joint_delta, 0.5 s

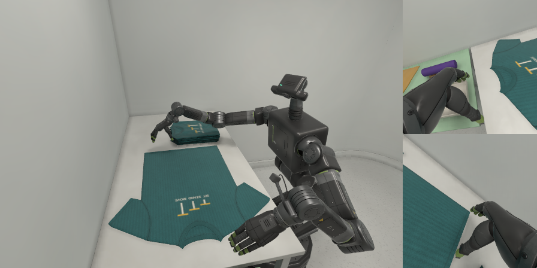R joints 82 27 -37 57 41 -79 11, 724 -297 114, 0 0 -100, 100 0 0, 96, tips 15 -12 123, 21 106 124, 4 106 125, -13 107 122, -28 104 102. L joints 31 65 18 102 74 -90 25, 472 469 174, 10 -32 -94, -98 -21 -3, 96, tips 15 12 123, 21 -106 124, 4 -106 125, -13 -107 122, -28 -104 102. Torso joints 191. Base. Camera 704 867 784, -17 -86 -48, -98 19 0

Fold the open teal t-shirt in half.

R499501501502501500500500t500500500i500500500m500500500r500500500l500500500 L738313240285333559434500 B500500500
